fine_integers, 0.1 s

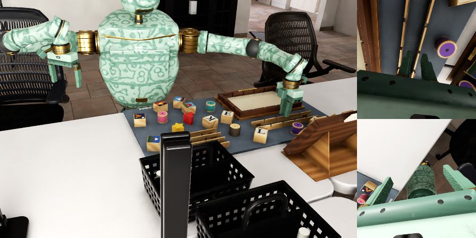R 397 -303 195, 1 -1 -100, -51 -86 0, 110. L 535 584 77, 0 0 -100, 98 21 0, 20. Base. Camera 1599 -49 681, -86 15 -49, 15 99 3
39693,-30328,19505,30256,-8346,151,11000,53511,58403,7725,19671,24442,-41,2024,0,0,0

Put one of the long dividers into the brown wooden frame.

39688,-30346,19495,30252,-8346,141,11000,54138,60935,6942,19677,24440,179,2024,18,-20,-3
